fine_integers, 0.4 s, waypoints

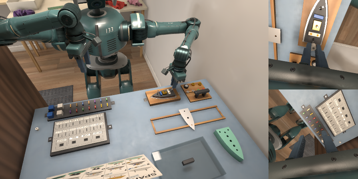R 360 -41 317, 0 1 -100, 97 -25 0, 44. L 302 397 93, 0 0 -100, -99 -14 0, 13. Base. Camera 896 115 743, -66 6 -74, 10 100 0
36011,-4105,31704,-24833,-19165,-61,4394,30227,39700,9310,23674,-20637,77,1256,0,0,0

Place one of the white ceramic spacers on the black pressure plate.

36010,-4096,31702,-24833,-19166,-59,4394,30246,39672,8058,23690,-20583,141,826,-4,27,2
